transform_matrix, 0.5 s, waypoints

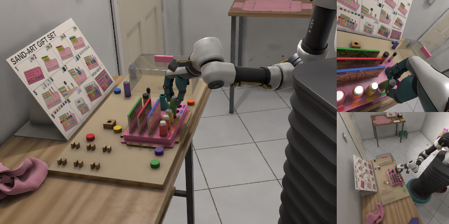R 356 -410 946, 13 -8 -99, 33 -94 12, 17, tips 15 29 124, 24 61 125, 7 61 125, -10 42 56, -22 41 51. Base. Camera 646 716 1541, -20 -85 -48, -96 26 -5
matrix: 0.934 0.332 0.133 0.356 0.344 -0.936 -0.080 -0.410 0.098 0.120 -0.988 0.946; gripper: 0.017; thumb: 0.015 0.029 0.124; index: 0.024 0.061 0.125; middle: 0.007 0.061 0.125; ring: -0.010 0.042 0.056; little: -0.022 0.041 0.051
base: 0.000 0.000 0.000

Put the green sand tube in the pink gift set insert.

matrix: 0.934 0.332 0.134 0.357 0.344 -0.936 -0.080 -0.411 0.099 0.121 -0.988 0.943; gripper: 0.002; thumb: 0.016 0.040 0.121; index: 0.023 0.055 0.124; middle: 0.006 0.055 0.123; ring: -0.010 0.042 0.057; little: -0.021 0.040 0.052
